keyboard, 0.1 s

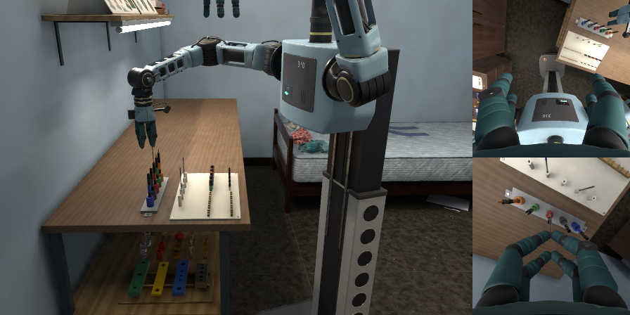R -308 416 1263, 0 100 0, 44 -1 -90, 0, tips 19 -9 131, 19 7 131, -19 6 131, -19 -7 131. L -39 -6 1007, 0 100 0, -32 0 95, 112, tips 19 66 131, 19 -66 131, -19 -66 131, -19 66 131. Base. Camera 614, 0 35 94, 100 0 0

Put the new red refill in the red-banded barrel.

R> d1 f12 k1
